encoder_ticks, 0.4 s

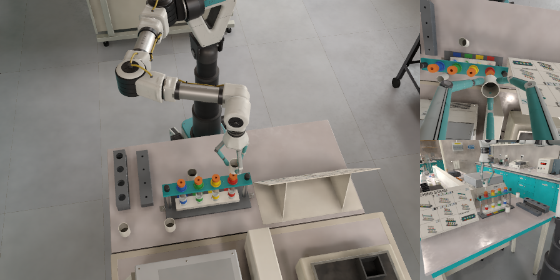R joints 98 41 -94 97 93 -89 6, 627 -195 282, 4 0 -100, 64 77 3, 34, tips 0 -22 199, 20 12 199, -22 13 199. Torso joints 491. Base. Camera 1296 -630 1624, -50 25 -83, 44 90 1
3159,2514,977,3152,3111,1040,2115,34,0,-22,199,20,12,199,-22,13,199,491,0,0,2048

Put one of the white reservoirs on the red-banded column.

3150,2517,978,3161,3109,1043,2120,19,0,-12,196,3,4,194,-5,5,194,490,0,0,2048
